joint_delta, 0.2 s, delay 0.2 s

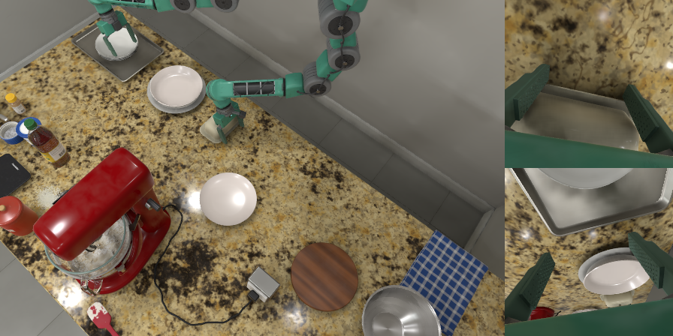R joints 66 -15 76 23 54 -126 74, 208 -606 142, 3 32 -95, -100 8 -1, 104. L joints -55 -20 27 76 128 120 100, 218 6 21, 2 31 -95, 100 -7 -1, 104. Torso joints 570. Base. Camera 939 534 1439, -39 -23 -89, -58 82 5

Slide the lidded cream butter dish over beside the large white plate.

R500500500499501500500500 L492508508496491521490500 B500500500
